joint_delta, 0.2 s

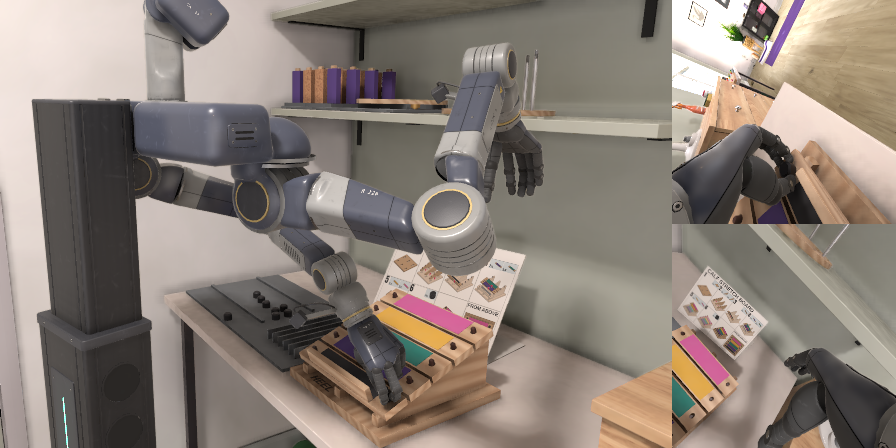R joints 82 91 -45 93 86 -98 10, 429 -426 453, 0 0 -100, 100 0 0, 96, tips 15 -12 123, 21 106 124, 4 106 125, -13 107 122, -28 104 102. L joints -27 70 -99 72 58 -39 -10, 269 -302 84, 33 -9 -94, 40 92 5, 15, tips 15 -32 124, 24 -61 125, 6 -63 124, -10 -43 56, -22 -42 51. Torso joints 620. Base. Camera -504 -848 604, 74 64 -21, 66 -75 2

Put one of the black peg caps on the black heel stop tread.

L500500500498501501499485t500490497i498506498m500505498r500500500l501501500 B500500500
